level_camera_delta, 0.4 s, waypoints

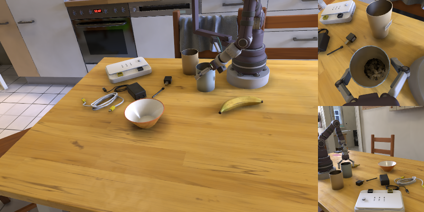R 133 484 873, -42 72 55, 79 0 61, 92. Camera 553, -7 58 81, 99 11 0

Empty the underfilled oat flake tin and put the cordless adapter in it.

R499507502499499500500
